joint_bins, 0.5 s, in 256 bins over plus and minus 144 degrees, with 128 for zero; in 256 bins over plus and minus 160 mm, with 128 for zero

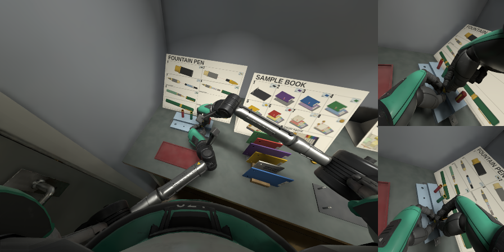R joints 41 37 -57 106 37 -63 26, 482 -59 88, -1 0 -100, 86 52 0, 0, tips 14 40 124, 23 50 125, 7 58 126, -10 43 56, -22 41 51. L joints 11 0 -54 86 -58 -70 151, 481 -58 47, 76 -40 -50, -46 -89 1, 0, tips 13 -41 124, 24 -54 125, 7 -58 126, -10 -42 57, -22 -41 52. Torso joints 324. Base. Head 1 50. Camera 99 1 572, 60 1 -80, 2 -100 0

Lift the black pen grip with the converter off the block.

125 110 130 121 99 96 170 0 130 129 127 129 130 129 128 128 128 128 128 128 128 128 128 128 128 128 128 128 128 128 1 129 128 128 128 128 128 127 130 127 128 127 128 128 128 128 128 128 128 128 128 128
